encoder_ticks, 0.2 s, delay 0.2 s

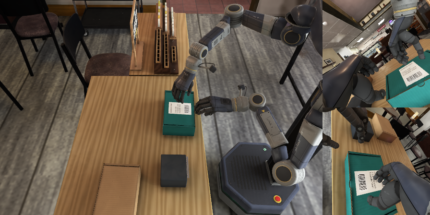R joints 31 84 -98 79 92 -46 -6, 559 -47 926, -5 0 -100, 60 80 -3, 44, tips 15 18 125, 21 77 126, 4 77 126, -12 77 122, -28 79 110. L joints 51 34 -108 118 -39 -74 71, 486 66 962, 64 0 -77, -77 0 -64, 49, tips 15 -15 124, 21 -79 125, 4 -79 125, -12 -79 122, -27 -81 109. Torso joints 588. Base. Camera 640 806 1843, 3 -65 -76, -100 -5 0
2401,3009,935,2943,3091,1521,1976,44,15,18,125,21,77,126,4,77,126,-12,77,122,-28,79,110,2629,2429,814,3392,1605,1210,2858,49,15,-15,124,21,-79,125,4,-79,125,-12,-79,122,-27,-81,109,588,0,0,2048

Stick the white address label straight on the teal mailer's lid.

2523,3085,972,3019,3134,1475,2007,50,15,15,125,21,79,126,4,79,126,-12,80,122,-28,82,110,2652,2497,971,3456,1871,1190,2707,50,15,-15,124,21,-79,125,4,-80,125,-12,-79,122,-27,-82,109,585,0,0,2048
